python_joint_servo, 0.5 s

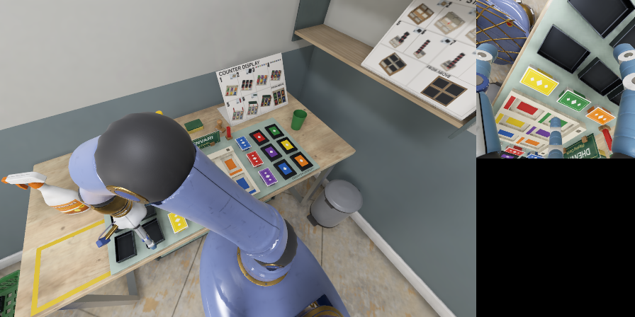R joints -58 25 -11 116 6 40 37, 327 300 138, 0 -2 -100, 99 10 -1, 142, tips 0 -82 147, 71 41 147, -71 41 147. Torso joints 544. Base. Camera 5 117 779, 52 -28 -81, -47 -88 0
arm.servo_j([-1.011, 0.431, -0.192, 2.030, 0.109, 0.706, 0.649])
arm.gripper.move(0.142)
arm.move_thumb(0.000, -0.082, 0.147)
arm.move_index(0.071, 0.041, 0.147)
arm.move_middle(-0.071, 0.041, 0.147)
torso.move(0.544)
base.move(0.000, 0.000, 0.000)

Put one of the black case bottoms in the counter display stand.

arm.servo_j([-1.013, 0.437, -0.182, 2.038, 0.131, 0.688, 0.662])
